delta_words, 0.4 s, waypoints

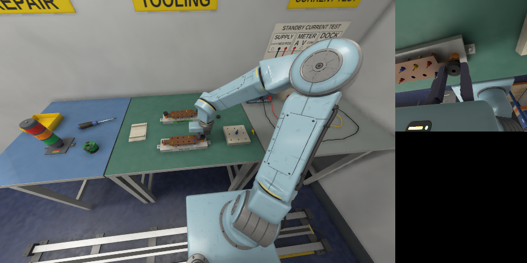R 38 520 408, 0 100 0, 100 0 8, 25. Base. Camera 585, 0 77 64, 100 0 0

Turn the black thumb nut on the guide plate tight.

R left 5 near 10 cw 51 close 4 B500500500
